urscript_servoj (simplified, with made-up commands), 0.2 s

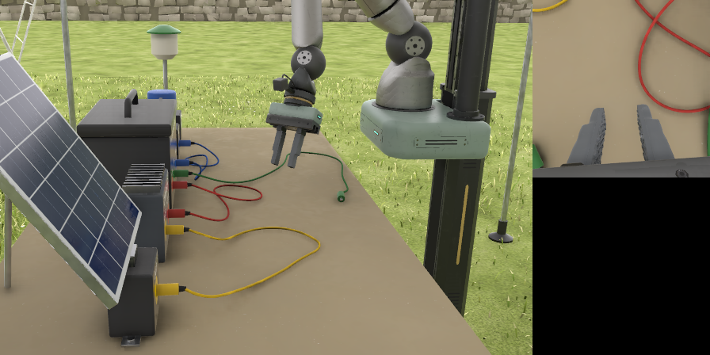R joints 1 38 42 133 53 -16 -81, 393 294 859, 27 37 -89, 82 -58 0, 30. Torso joints 532. Base. Camera 558 1557 1230, -10 -95 -31, -100 9 2
servoj([0.0177, 0.6665, 0.7295, 2.3270, 0.9332, -0.2805, -1.4214])
rq_move(186)
set_torso([0.532])
set_base([0.000, 0.000, 0.0000])

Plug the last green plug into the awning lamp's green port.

servoj([0.0348, 0.6878, 0.7905, 2.4082, 0.8473, -0.2865, -1.4720])
set_torso([0.533])
set_base([0.000, 0.000, -0.0001])
